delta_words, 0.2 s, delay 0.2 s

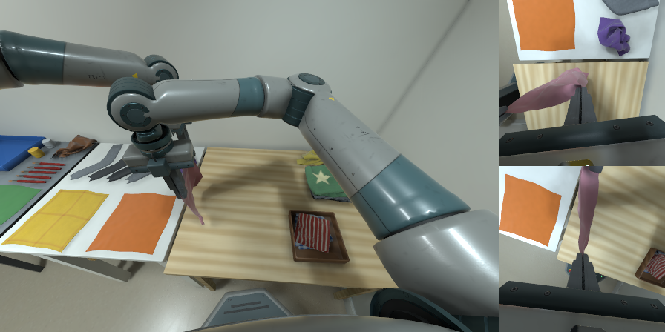R -189 392 264, 0 100 0, 99 0 15, 2. L -218 403 448, 1 100 0, -7 0 100, 2. Base. Camera 659, 0 73 68, 100 0 0

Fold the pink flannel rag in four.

R right 24 down 34 near 2 tipnear 1 cw 1 tipleft 5 open 1 L right 23 down 41 away 1 tipnear 1 tipleft 6 open 1 B500500500
